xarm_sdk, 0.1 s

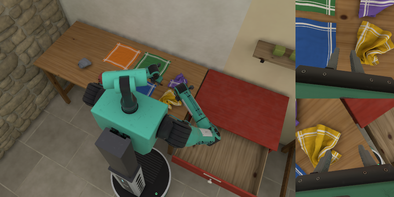R 519 -120 936, 15 -4 -99, -42 -91 -3, 66. L 568 117 964, 18 -1 -98, -10 -100 -1, 27. Base. Camera -332 -339 2385, 44 27 -85, 47 -88 -4
right.set_servo_cartesian([518.5, -119.6, 935.5, -178.4, -8.7, -25.2])
right.set_gripper_position(514)
left.set_servo_cartesian([568.2, 117.5, 964.4, -179.7, -10.7, -5.6])
left.set_gripper_position(211)
base.move(0.0, 0.0, 0.0)

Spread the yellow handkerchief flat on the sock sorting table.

right.set_servo_cartesian([528.7, -114.6, 926.3, -178.2, -6.8, -32.3])
right.set_gripper_position(467)
left.set_servo_cartesian([576.2, 117.3, 959.9, -179.8, -9.6, -7.1])
base.move(0.0, -0.1, 0.0)
